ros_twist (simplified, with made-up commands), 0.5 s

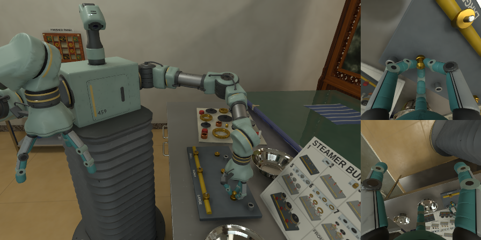R 367 -264 317, 0 0 -100, 0 100 0, 142, tips 0 -82 147, 71 41 147, -71 41 147. L 577 212 46, 0 0 -100, -86 -50 0, 10, tips 0 14 146, 9 -11 146, -10 -4 145. Base. Camera 853 -349 641, -64 62 -45, 69 72 2

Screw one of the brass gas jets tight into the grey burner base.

right_twist: {linear: {x: 0.000, y: 0.000, z: 0.000}, angular: {x: 0.00, y: 0.00, z: 0.00}}
right_gripper: {position: 0.142}
right_thumb: {thumb_x: 0.000, thumb_y: 0.000, thumb_z: 0.000}
right_index: {index_x: 0.000, index_y: 0.000, index_z: 0.000}
right_middle: {middle_x: 0.000, middle_y: 0.000, middle_z: 0.000}
left_twist: {linear: {x: 0.000, y: 0.001, z: -0.002}, angular: {x: 0.00, y: 0.00, z: 0.00}}
left_gripper: {position: 0.015}
left_thumb: {thumb_x: 0.000, thumb_y: 0.039, thumb_z: 0.017}
left_index: {index_x: 0.029, index_y: -0.047, index_z: 0.025}
left_middle: {middle_x: -0.047, middle_y: -0.007, middle_z: 0.024}
cmd_vel: {linear: {x: 0.000, y: 0.000}, angular: {z: 0.000}}
